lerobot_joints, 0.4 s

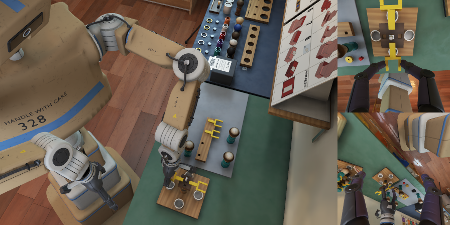R joints 115 0 -109 107 -54 11 34, 325 1 273, 6 21 -98, -97 25 0, 126, tips 0 -74 146, 0 74 147. L joints 98 20 -126 94 -56 4 -77, 399 213 133, 1 0 -100, 49 -87 0, 30, tips 0 22 145, 0 -24 146. Torso joints 613. Base. Camera 661 -63 1151, -39 38 -84, 66 75 2
{"right_j1.pos": 114.9, "right_j2.pos": 0.5, "right_j3.pos": -108.8, "right_j4.pos": 107.0, "right_j5.pos": -54.2, "right_j6.pos": 11.2, "right_j7.pos": 33.6, "right_grip.pos": 100, "right_thumb_x.pos": 0.0, "right_thumb_y.pos": -74.5, "right_thumb_z.pos": 146.1, "right_index_x.pos": 0.0, "right_index_y.pos": 73.7, "right_index_z.pos": 146.7, "left_j1.pos": 98.0, "left_j2.pos": 19.7, "left_j3.pos": -126.1, "left_j4.pos": 93.9, "left_j5.pos": -55.9, "left_j6.pos": 4.3, "left_j7.pos": -77.3, "left_grip.pos": 23, "left_thumb_x.pos": 0.0, "left_thumb_y.pos": 22.0, "left_thumb_z.pos": 145.4, "left_index_x.pos": 0.0, "left_index_y.pos": -24.2, "left_index_z.pos": 145.7, "t1.pos": 612.9, "forward.pos": 0.0, "left.pos": 0.0, "turn_left.pos": 0.0}

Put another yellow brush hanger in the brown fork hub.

{"right_j1.pos": 114.9, "right_j2.pos": 0.5, "right_j3.pos": -108.8, "right_j4.pos": 107.0, "right_j5.pos": -54.2, "right_j6.pos": 11.2, "right_j7.pos": 33.6, "right_grip.pos": 100, "right_thumb_x.pos": 0.0, "right_thumb_y.pos": -74.4, "right_thumb_z.pos": 146.1, "right_index_x.pos": 0.0, "right_index_y.pos": 73.6, "right_index_z.pos": 146.8, "left_j1.pos": 97.6, "left_j2.pos": 19.8, "left_j3.pos": -126.3, "left_j4.pos": 93.8, "left_j5.pos": -55.6, "left_j6.pos": 4.0, "left_j7.pos": -77.5, "left_grip.pos": 13, "left_thumb_x.pos": 0.0, "left_thumb_y.pos": 22.0, "left_thumb_z.pos": 144.4, "left_index_x.pos": 0.0, "left_index_y.pos": -23.2, "left_index_z.pos": 145.7, "t1.pos": 612.9, "forward.pos": 0.2, "left.pos": 0.0, "turn_left.pos": 0.0}
